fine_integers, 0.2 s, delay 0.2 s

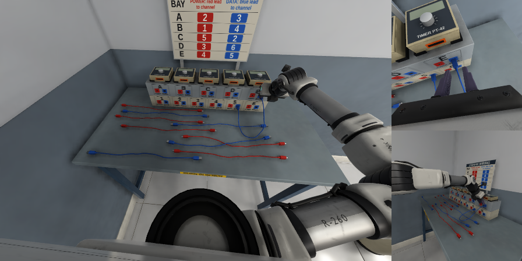R 836 -296 149, 66 -8 -75, -11 -99 1, 28. Base. Head 5 50. Camera 247 7 544, 64 6 -76, 9 -100 0
83573,-29617,14866,28915,-1561,10934,2799,0,0,0,877,8709

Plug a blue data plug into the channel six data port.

78601,-29930,14379,27184,-5517,10967,2799,25,-4,3,873,8707
